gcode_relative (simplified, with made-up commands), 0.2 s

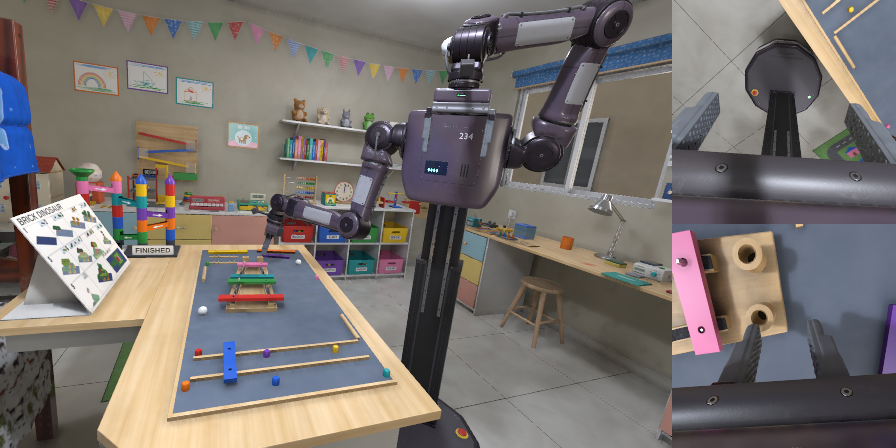R 72 -672 79, 15 -22 -96, -83 -56 -1, 40. L 374 26 523, 0 0 -100, 0 -100 0, 110. Base. Camera 1144 97 484, -90 -39 -20, -41 91 10

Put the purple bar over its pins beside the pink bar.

T1 G91 G1 X-55.2 Y-11.4 Z-5.6 A0.2 B0.4 C-2.6 S39.7
T2 G91 G1 X-0.4 Y-0.2 Z0.1
